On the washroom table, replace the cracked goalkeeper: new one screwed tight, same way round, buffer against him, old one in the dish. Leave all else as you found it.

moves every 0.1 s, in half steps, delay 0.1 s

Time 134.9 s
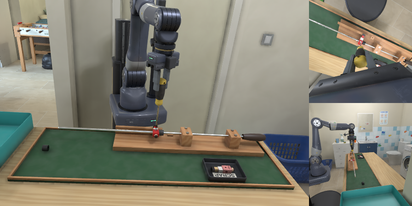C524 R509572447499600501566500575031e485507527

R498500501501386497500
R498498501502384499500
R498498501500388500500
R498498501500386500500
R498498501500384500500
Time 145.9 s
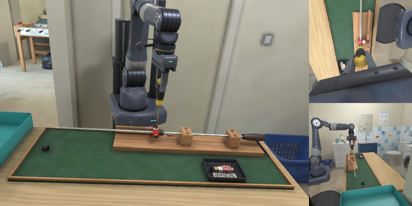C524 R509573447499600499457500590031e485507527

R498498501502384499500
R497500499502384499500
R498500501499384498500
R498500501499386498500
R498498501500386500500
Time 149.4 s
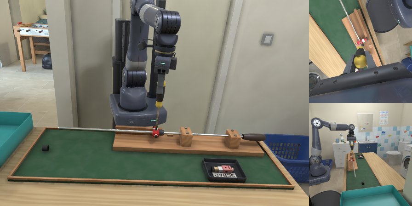C524 R509574447499600500533500594031e485507527

R500504500500616500500
R500504500500606500500
R498504501500570500500
R498504501
R498504501500506500500
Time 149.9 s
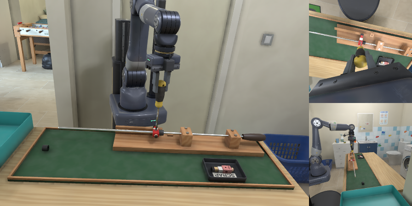C524 R509574447500600501587500549031e485507527

hold
hold
R500496500500502500500
R500490500500496500500
R498490501500454500500
R498494501500408500500
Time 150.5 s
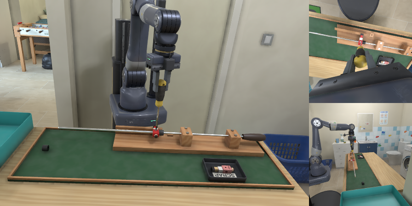C524 R509573447499600501580500560031e485507527

R498498501500390500500
R498498501501388497500
R498498501501386497500
R497498499500384500500
R500500500500386500500
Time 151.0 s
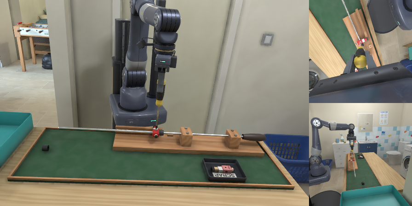C524 R509573447499600500498500600031e485507527

R500500500502386499500
R498498501502388499500
R498498501500384500500
R498498501499384498500
R498500501502388499500
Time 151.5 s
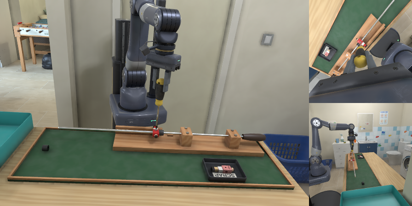C524 R509573447500600499407500536031e485507528

R498500501502386499500
R500500500500386500500
R500498500499386498500
R498498501499384498500
R498498501500384500500
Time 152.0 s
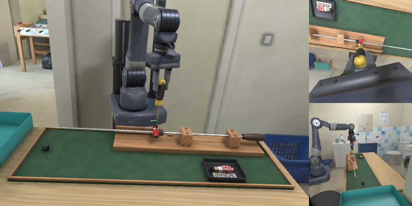C524 R509573447501600499424500435031e485507528

R498498501500388500500
R500500500502386499500
R498500501502384499500
R498498501500386500500
R498498501499392498500
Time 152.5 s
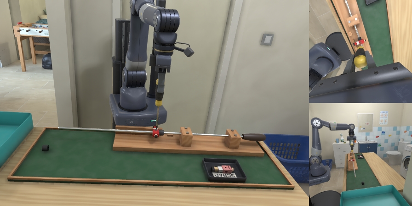C524 R509573447501600501510501400031e485507527

R500508500499434498500
R498514501500486500500
R498510501500544500500
R500506500500590500500
R500506500500610500500
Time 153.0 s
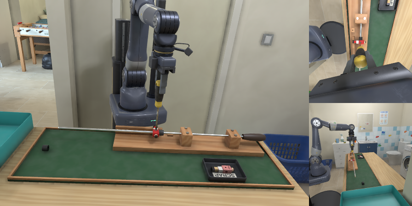C524 R509574447501600500516500401031e485507527

R500506500500614500500
R498506501500616500500
R500506500500614500500
R500506500500614500500
R500506500500618500500
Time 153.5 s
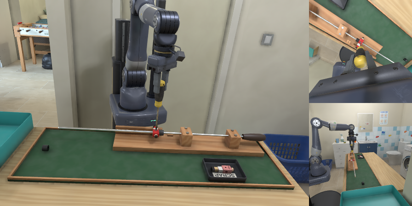C524 R509574447500600499422500438031e485507527

R500506500500618500500
R500506500500616500500
R500506500500616500500
R498506501500618500500
R498506501498614501500
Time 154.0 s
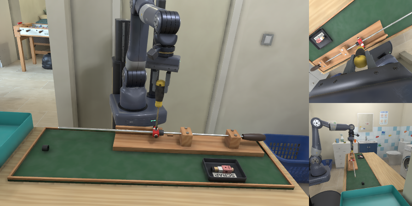C524 R509574447499600500408500539031e485507527

R500506500498616501500
R500506500500618500500
R500506500500616500500
R498506501498616501500
R498506501498618501500
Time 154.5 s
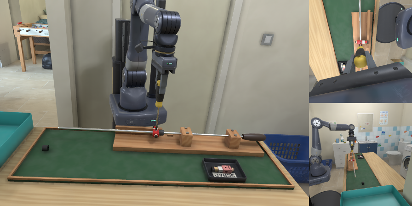C524 R509574447499600500490500600031e485507527

R498506501500618500500
R499506498500616500500
R500506500500616500500
R500506500498608501500
R498506501498570501500
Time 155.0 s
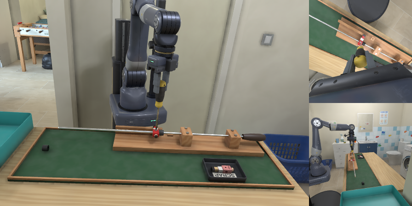C524 R509575447499600501576500565031e485507527

R498506501500526500500
hold
hold
R500498500500504500500
R500490500500498500500
R500490500500454500500
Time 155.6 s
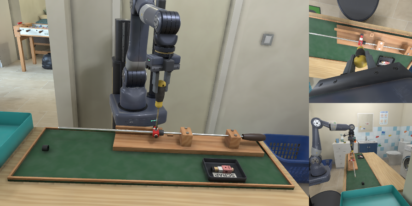C524 R509574447499600501588500548031e485507527

R498494501499408498500
R498498501499388498500
R498498501502384499500
R498498501502388499500
R497500499500388500500
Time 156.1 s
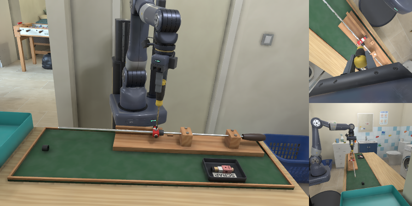C524 R509573447499600500518500598031e485507527

R498498501499386498500
R500498500502388499500
R498500501500386500500
R498500501500384500500
R498498501502386499500
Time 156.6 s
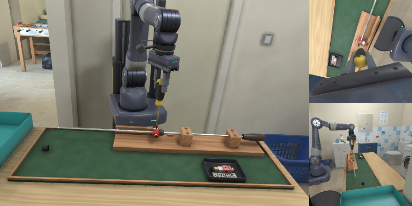C524 R509573447499600499430500571031e485507528

R500498500502384499500
R500500500499388498500
R498500501499386498500
R498498501500384500500
R498498501500386500500
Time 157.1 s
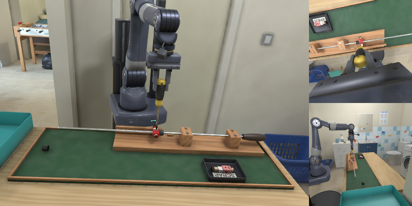C524 R509573447501600499407500462031e485507528

R500500500502386499500
R498500501502386499500
R498498501500388500500
R498498501499386498500
R500498500499384498500
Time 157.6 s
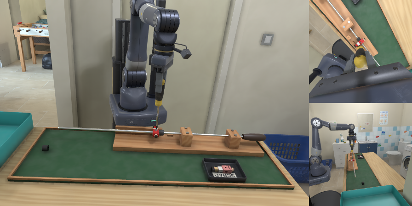C524 R509573447501600500477500403031e485507527

R498500501500392500500
R498508501500434500500
R498514501500484500500
R498510501500544500500
R498506501500590500500
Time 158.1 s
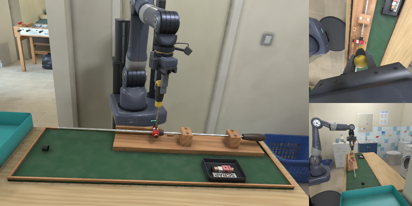C524 R509575447500600500543500410031e485507527

R500506500500612500500
R500506500500616500500
R500506500500618500500
R500506500500616500500
R500506500500616500500
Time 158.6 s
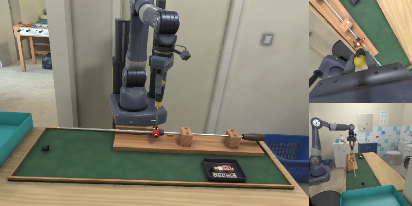C524 R509575447500600499445500416031e485507527

R500506500500618500500
R498506501500618500500
R498506501500616500500
R500506500500614500500
R500506500500618500500
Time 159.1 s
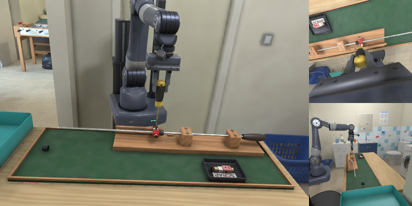C524 R509575447500600499400500508031e485507528

R500506500500618500500
R498506501500616500500
R500506500500618500500
R500506500500616500500
R500508500500616500500
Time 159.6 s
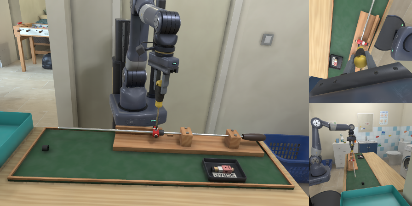C524 R509575447499600500460500592031e485507527

R498508501498616501500
R500508500498618501500
R500508500500618500500
R500508500500620500500
R498508501500612500500
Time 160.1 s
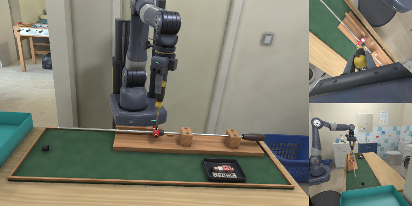C524 R509575447499600501559500580031e485507527

R500500500500490500500
hold
hold
hold
hold
R497482499500498500506
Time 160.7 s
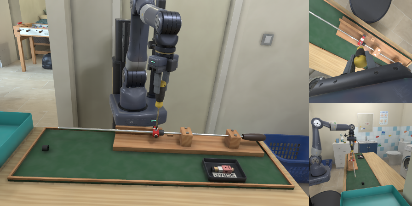C524 R509575447499600501565500576031e485507526

R496466498499496498500
R486458490500490493500
R474470479498484487500
R453486459497476478500
R436506445498466468500
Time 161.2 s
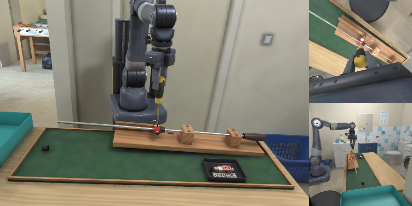C524 R506570443507600500558495581031e483507524

R426524437496462462500
R422536432492462460500
R424540431488462457500
R430544432487462453506
R431558431482466456500
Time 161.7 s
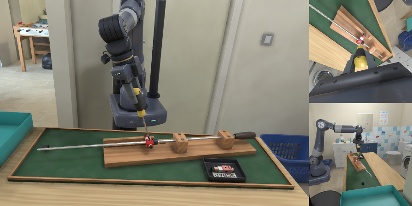C524 R486578426543590503523486596032e472515504

R434572428479470459500
R446576435479478466506
R457580447479486473500
R470586467484492484500
R480588485491500494506
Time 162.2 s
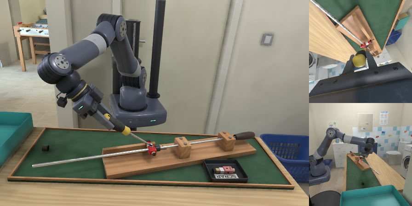C524 R470596411570571506494497600034e456534483

R476586497497502499506
R466580499
R463580496
R467576498
R475582502
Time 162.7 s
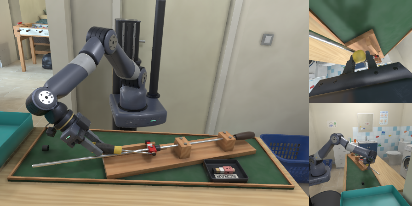C524 R463615409573569503494502600032e450542478

R473602504508504509506
R498504494504500502500 B500500500
hold
R502504499
hold
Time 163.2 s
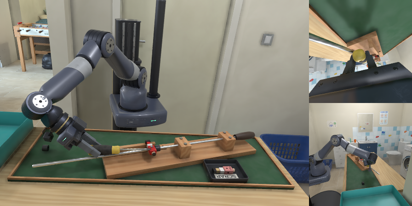C524 R463615408575566502492506600032e449544478

hold
R501502502
R501500502
R502498503
R501486502
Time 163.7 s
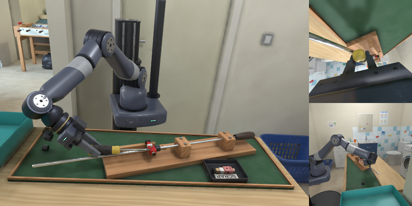C524 R463615408575566502493505600032e450543478

R499468503
R480464506500502500500
R455472509501506502500
R422486514504510502500
R396496518503512505500
